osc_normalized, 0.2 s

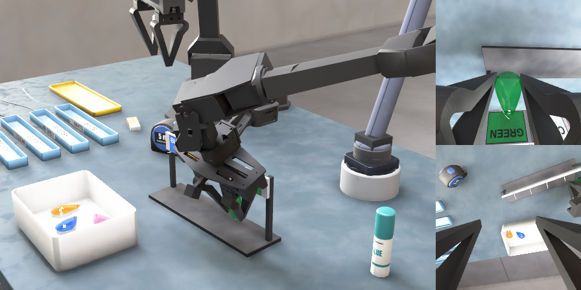R 322 -148 1052, 0 -3 -100, 7 100 -3, 66. L 296 46 863, -39 -15 -91, 21 -97 8, 28. Camera 691 732 1292, -44 -81 -38, -88 48 -1

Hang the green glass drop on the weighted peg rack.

[0.000, 0.000, 0.000, 0.000, 0.000, 0.000, -1.00, -0.005, 0.005, 0.000, 0.000, 0.000, 0.000, 0.28]
